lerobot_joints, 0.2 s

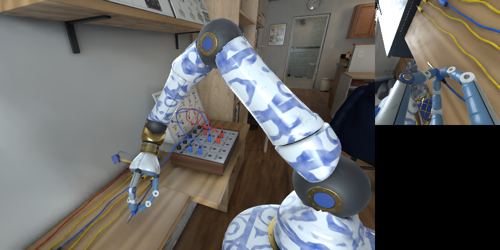R joints 7 38 3 104 44 67 38, 468 128 56, -22 68 -70, 22 -66 -71, 12, tips 0 -13 146, 13 6 146, -13 6 146. Torso joints 523. Base. Camera 120 356 459, 53 -76 -39, -83 -56 -4
{"j1.pos": 7.4, "j2.pos": 38.2, "j3.pos": 2.8, "j4.pos": 103.9, "j5.pos": 43.7, "j6.pos": 66.6, "j7.pos": 38.2, "grip.pos": 9, "thumb_x.pos": 0.0, "thumb_y.pos": -12.9, "thumb_z.pos": 145.5, "index_x.pos": 13.5, "index_y.pos": 6.5, "index_z.pos": 146.0, "middle_x.pos": -13.1, "middle_y.pos": 5.9, "middle_z.pos": 145.8, "t1.pos": 523.3, "forward.pos": 0.0, "left.pos": 0.0, "turn_left.pos": 0.0}

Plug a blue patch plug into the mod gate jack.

{"j1.pos": 8.4, "j2.pos": 36.4, "j3.pos": 3.3, "j4.pos": 104.0, "j5.pos": 43.5, "j6.pos": 68.4, "j7.pos": 36.6, "grip.pos": 6, "thumb_x.pos": 0.0, "thumb_y.pos": -12.7, "thumb_z.pos": 145.4, "index_x.pos": 10.6, "index_y.pos": 6.3, "index_z.pos": 144.9, "middle_x.pos": -9.9, "middle_y.pos": 6.2, "middle_z.pos": 144.4, "t1.pos": 523.3, "forward.pos": 0.1, "left.pos": 0.0, "turn_left.pos": 0.0}
